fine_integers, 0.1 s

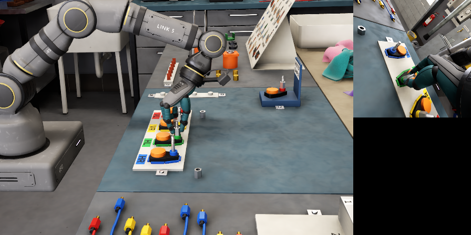R 475 -46 43, 1 0 -100, -88 -48 0, 4, tips 14 27 104, 13 48 106, 5 38 53. Base. Camera 574 -1055 469, -9 93 -37, 100 8 -4
47472,-4575,4297,-26997,16049,-86,351,1364,2697,10435,1341,4825,10568,536,3789,5268,0,0,0

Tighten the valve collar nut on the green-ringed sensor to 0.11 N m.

47472,-4531,4345,-27176,15753,-87,422,1363,2592,10436,1348,4930,10571,534,3790,5257,-16,-17,0
